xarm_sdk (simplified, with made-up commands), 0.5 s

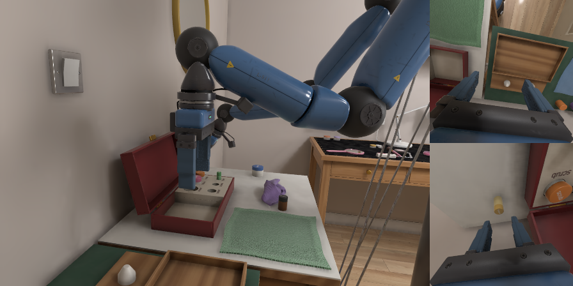R 690 -249 88, 49 0 -87, -1 100 0, 44. L 530 353 233, 0 0 -100, 0 100 0, 94. Base. Camera 388 845 404, 21 -96 -21, -98 -22 3
right.set_servo_cartesian([690.4, -249.2, 88.0, -180.0, 29.0, -179.6])
right.set_gripper_position(396)
left.set_servo_cartesian([530.5, 352.8, 233.0, -180.0, 0.0, -180.0])
left.set_gripper_position(850)
base.move(0.0, 0.0, 0.0)

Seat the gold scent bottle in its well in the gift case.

right.set_servo_cartesian([691.6, -249.9, 75.1, -179.8, 29.7, -179.6])
left.set_servo_cartesian([530.7, 352.6, 232.9, -180.0, 0.0, -180.0])
base.move(-0.1, -0.1, 0.0)
